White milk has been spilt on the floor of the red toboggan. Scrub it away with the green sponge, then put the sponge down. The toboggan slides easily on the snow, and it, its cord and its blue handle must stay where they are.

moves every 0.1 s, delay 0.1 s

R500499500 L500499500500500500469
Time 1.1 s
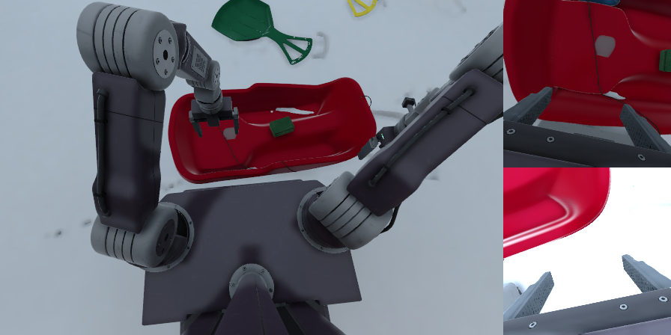C569 R610681328500600500599500511110e586558305 L475673344500600500599500510110e466555306

R494500504 L496500501
R486502509501499500500 L489501502
R475505517502497500500 L480502504500499500500
R465508524502496501500 L472503507
R459509528503495501500 L467504508500498500500
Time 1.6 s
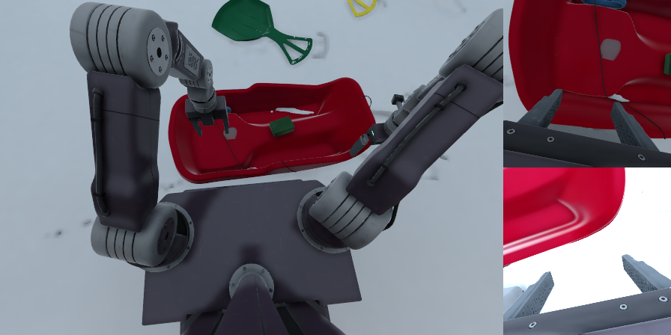C569 R600683335500600501599500514110e581559310 L467674346500600500599500511079e461556308

R457510529503495501500 L466505508
R457511529503496501500 L466506508501499500500
R458511530503496501500 L467506508501499500500
R458511530503495501500 L467507508500498501500
R457511530503495501500 L467508508500498501500
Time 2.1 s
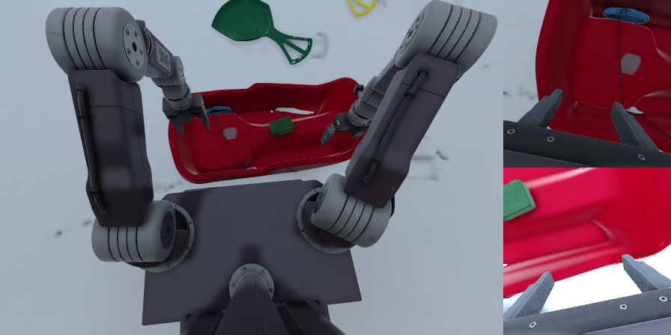C569 R578689350499600505597500522110e569564321 L450678350501600500599499514079e451559312

R457512530504496501500 L467509508
R458513529504496502500 L468510508501499501500
R458514529503495502500 L469512507500498501500
R459515530503495501500 L470514507
R459516530503495501500 L474517507501499500500
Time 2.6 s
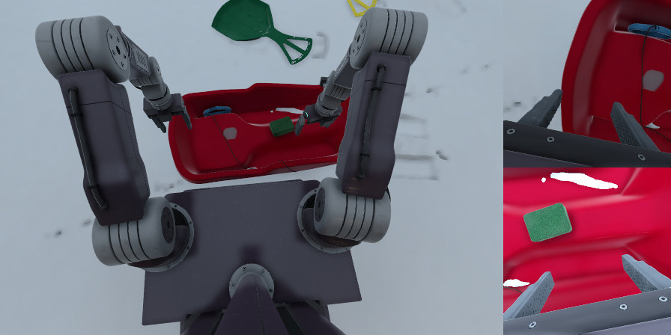C570 R556697365497599510595500530110e555572330 L433684354500600499599500517079e441566316

R460518530503495502500 L479519506501499500500
R463520528503496502500 L486518503
R468522524503496501500 L493515502500499501500
R476521518503497501500 L497509501
R485519512503498501500 L500504500
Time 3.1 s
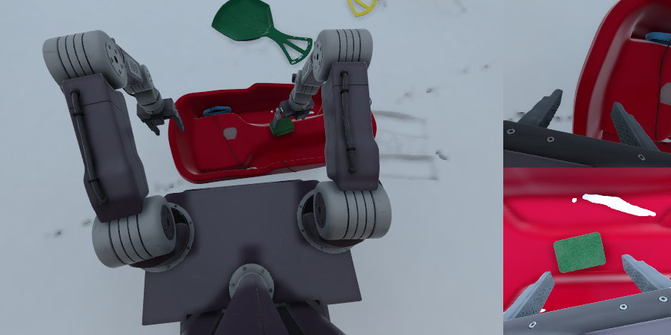C570 R538708377495599513593500537110e544586335 L426693356500600499598500518079e437574319

R493513507502498501500 L500500500
hold
hold
R500499500
hold
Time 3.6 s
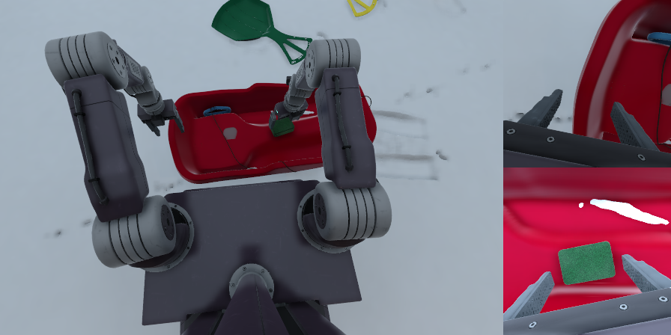C570 R537712379494599515592500539110e543590336 L426693356500600500598500518079e437574319

hold
hold
R500499500
L500498500
hold
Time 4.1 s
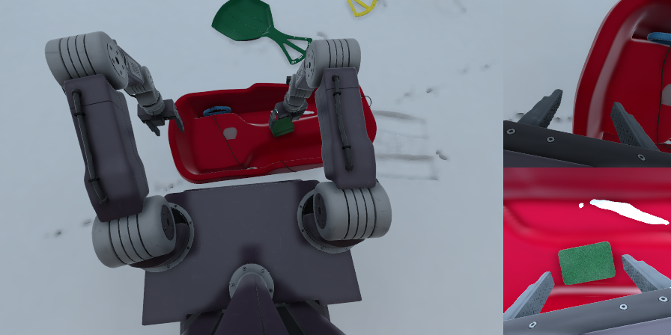C570 R537712379494599515592500539110e543590336 L426693356500600500598500518079e437574319

hold
R500501500 L500502499501500500483
R500513501500501500500 L499516499
R499525503500503500500 L499529499
R499527503 L499530499
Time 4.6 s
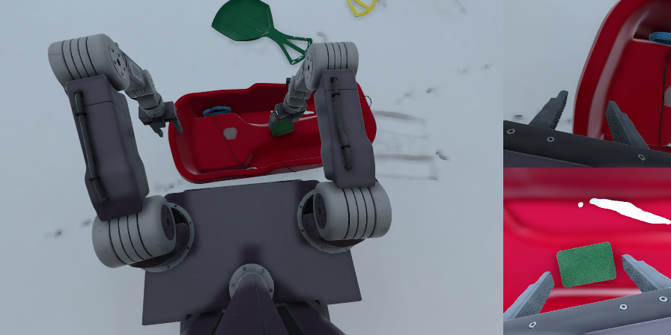C569 R536717380494599514593500537110e543595337 L426700356500600500598500518062e436579321

R499519502 L499522500
R499509502501501500500 L500511500
L500503500
R500499500
R500499499500500500468 L500499500
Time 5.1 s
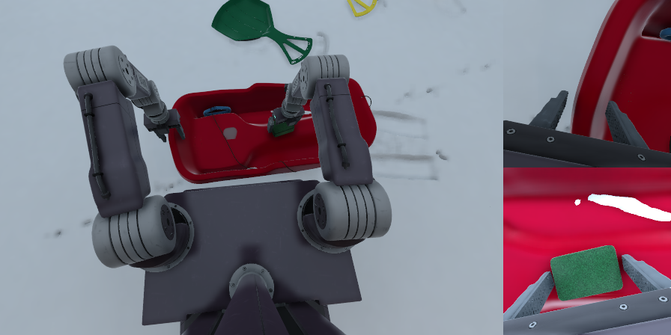C570 R536723381494599515593500536110e542601338 L426706356500600500598500518062e435584322

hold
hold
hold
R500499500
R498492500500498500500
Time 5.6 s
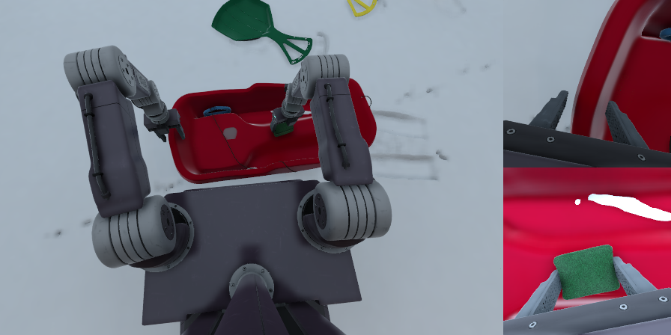C570 R536722380494599515593500536079e542600338 L426706356500600500598500518062e435584322

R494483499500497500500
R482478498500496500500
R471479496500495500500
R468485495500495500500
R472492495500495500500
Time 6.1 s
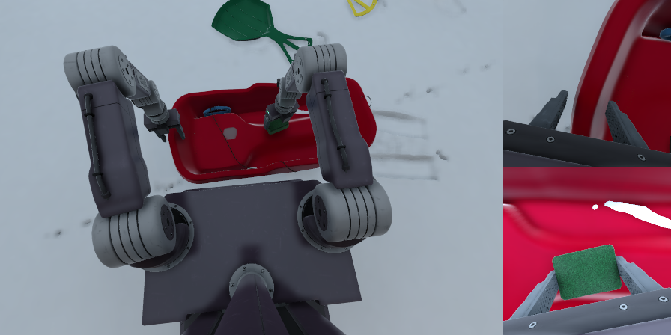C570 R526714379494599515591499542091e536592336 L426706356500600500598500518062e435584322

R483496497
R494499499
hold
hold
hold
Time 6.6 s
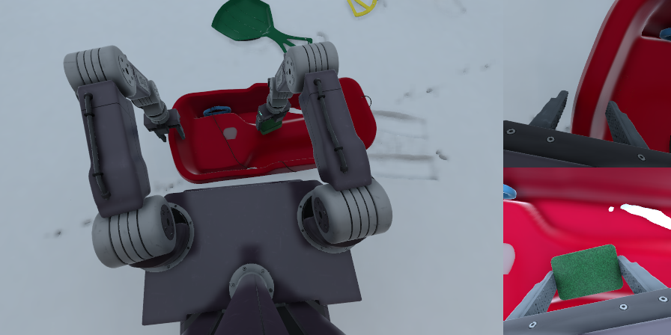C570 R521713378493599514589500545094e533592335 L426706356500600500598500518062e435584322

R488498498
R474497497
R462497495
R455498494 L500499500500500500492
R451500493
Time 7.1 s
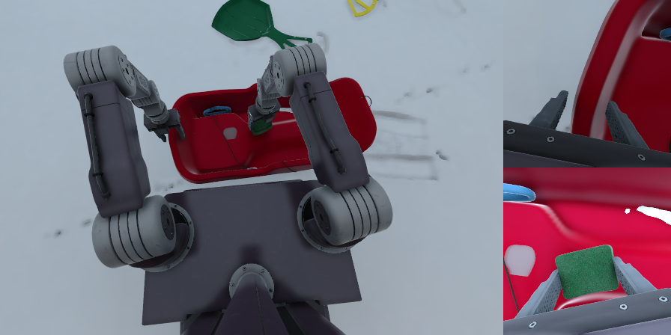C570 R507712376494599514589499545079e523592333 L426706356500600500598500518062e435584322

R452502494 L500499500500500500486
R457506495500500501500
R464511495 L500499500500500500495
R476514496
R486514498 L500499500500500500490
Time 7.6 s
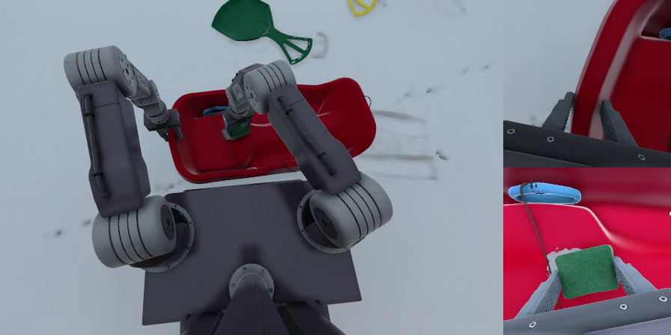C569 R485714381494599514590499543079e509598335 L424703364500600500599500517044e433581330

R486509498
R480503497
R477500496
R480500495
R496500493
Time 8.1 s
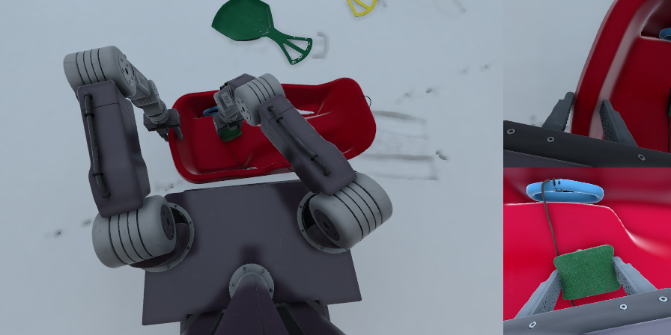C569 R475716379494599514590499543079e504603332 L424703364501600500599499517043e433581330

R515500492
R525500490
R524500490
R507500491
R489500492
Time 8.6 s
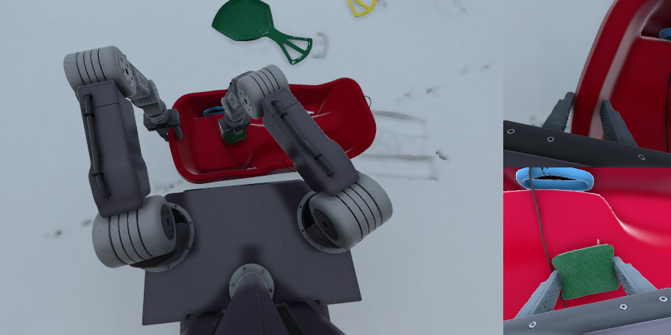C569 R483716375493599515590500543079e507597334 L424703364501600500599499517043e433581330

R479499494
R479499497
R494500507
R510500519
R518500527
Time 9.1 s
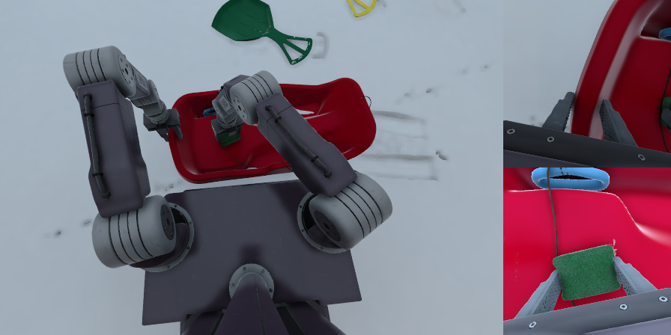C569 R478716377493599514590500543079e505600333 L424703364501600500599499517043e433581330

R517500527
R502500521
R485500513
R476499505
R478499499
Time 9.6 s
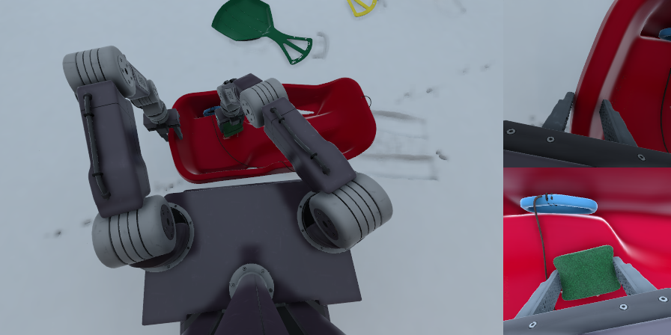C569 R476716386493599514590500543079e507609334 L424703364501600500599499517043e433581330

R495500497
R514500497
R524500496
R526499494
R525491496
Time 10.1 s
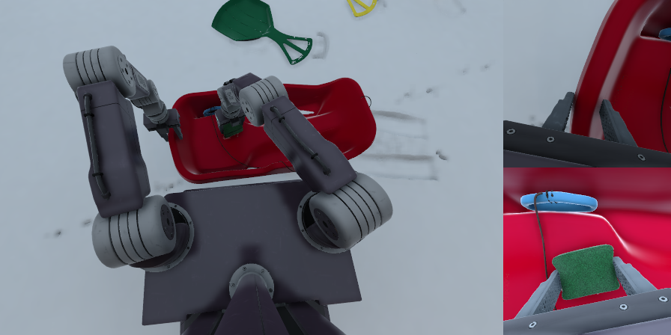C569 R482716384493599514590500543079e509603335 L424703364501600500599499517043e433581330

R525484499
R530483502
R536488503
R539494503
R539498503
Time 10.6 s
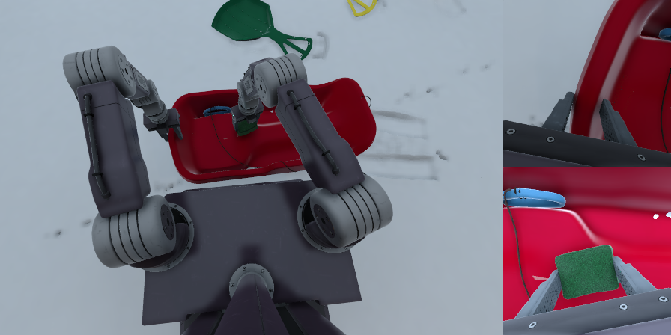C569 R499710384493599514590500543079e518592339 L424703364501600500599499517043e433581330

R535500503
R529502502
R517501501
R506500500
hold
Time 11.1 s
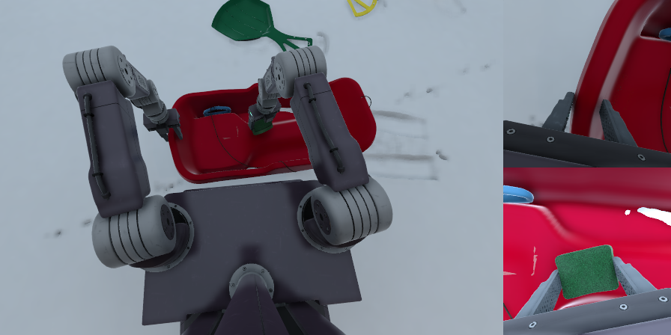C570 R512714378493599514589500545079e527594334 L426706356501600500598499518043e435584322

hold
R520500502500502500500
R541502504500504500500
R550507504500505500500
R548512503500505500500
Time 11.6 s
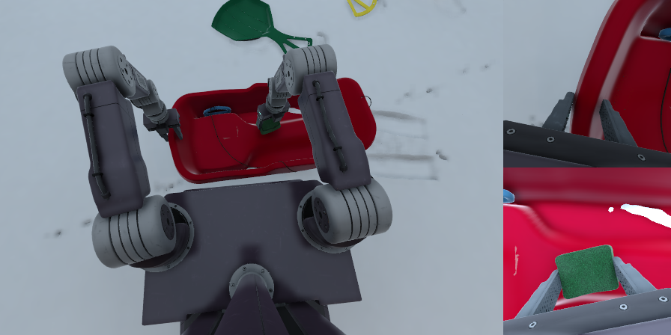C570 R526715380493599514591500541079e536594336 L426706356501600500598499518043e435584322

R535517502500505500500
R520518502500504499531 L500500499500500501532
R509513500
hold
R500500500501500500500
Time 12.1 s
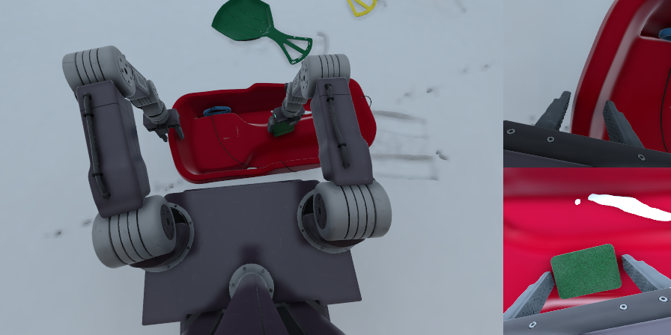C570 R536722380495599514593500536110e542600338 L426706356501600500598499518075e435584322

hold
hold
hold
hold
R500487498 L500489500
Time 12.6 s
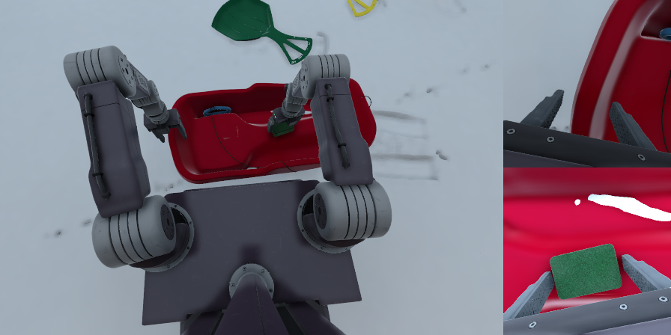C570 R536722381494599515593500536110e542600338 L426706356500600500598500518075e435584322

R501474497 L500477499
R502462496 L500467497
R502457496 L500462496
R501453497 L501460493
R501454497 L501461491
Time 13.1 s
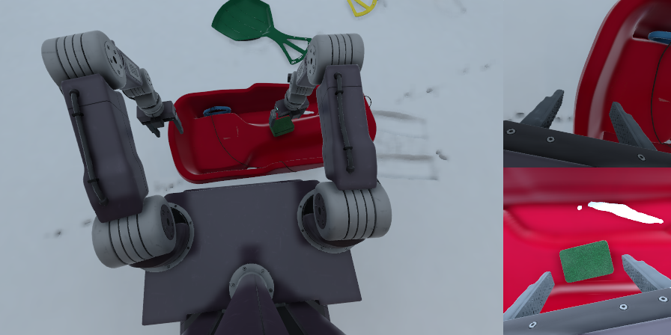C570 R537703379494599515593500536110e543582334 L426689354500600501598500518075e437570317

R501460498 L501466491
R501468499 L501474492
R500482499 L500486494
L500495498
hold
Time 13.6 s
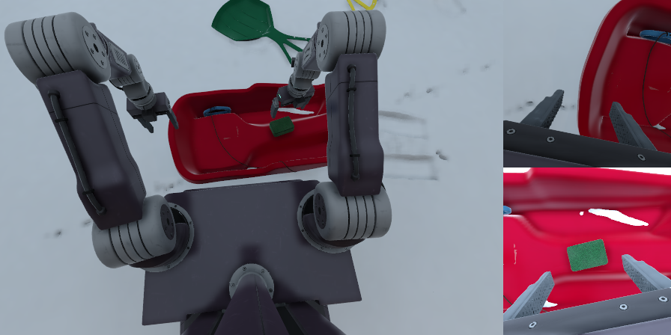C569 R537690378494599515593500536110e543572330 L426678351500600501598500518075e438561311

hold
R500499500
hold
hold
hold
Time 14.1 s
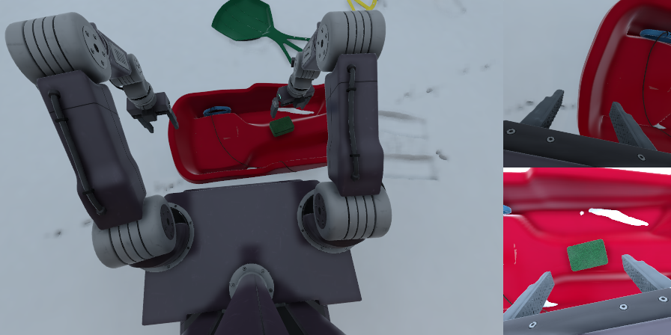C570 R537690378494599515593500536110e543572330 L426678351500600500598500518075e438561311

hold
hold
hold
hold
hold
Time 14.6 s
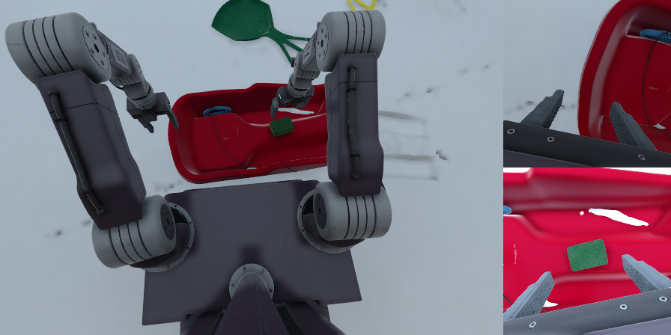C570 R537690378494599515593500536110e543572330 L426678351500600500598500518075e438561311

hold
hold
hold
hold
hold
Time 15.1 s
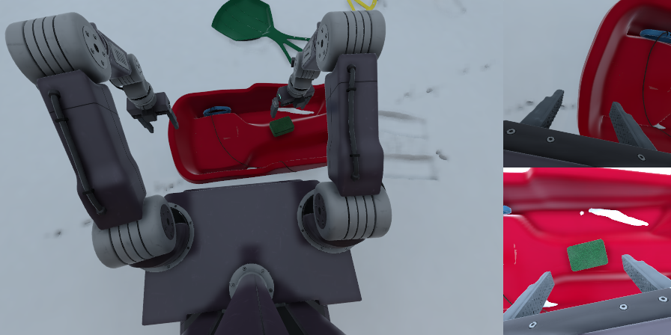C570 R537690378494599515593500536110e543572330 L426678351500600500598500518075e438561311

done
